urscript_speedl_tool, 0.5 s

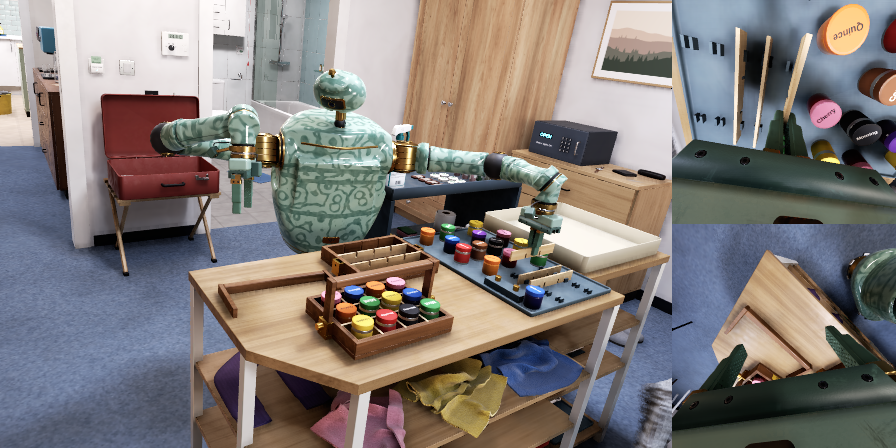R -197 433 1241, 6 98 -19, 7 19 98, 110. L 632 534 1376, 1 100 1, -52 0 85, 4. Base. Camera 617, 3 35 94, 100 -10 0

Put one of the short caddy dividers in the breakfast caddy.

speedl(in_tool([0.000, 0.000, 0.000, 0.00, 0.00, 0.00]), a=5) # right
rq_move(0) # right
speedl(in_tool([0.199, 0.121, -0.076, -0.01, 0.04, 0.92]), a=5) # left
rq_move(255) # left
set_base([0.000, 0.000, 0.000])
